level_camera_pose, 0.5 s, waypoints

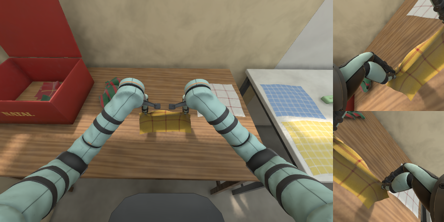R 83 471 362, 0 100 -9, 1 9 100, 0, tips 13 33 105, 19 42 105, 3 38 104. L -93 471 364, 0 99 -10, -1 -10 -99, 0, tips 14 -31 104, 18 -40 105, 3 -36 105. Base. Head 0 46. Camera 1375, 0 79 61, 100 0 0
R521618340500600491501509600000t500500500i500500500m500500500 L477618341500599490499490401000t500500500i500500500m500500500 B500500500 E500500

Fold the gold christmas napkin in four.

R521622348499599484501516599000t503528486i497481490m502493496 L477622349500599484499484401000t502475489i497518490m502507495
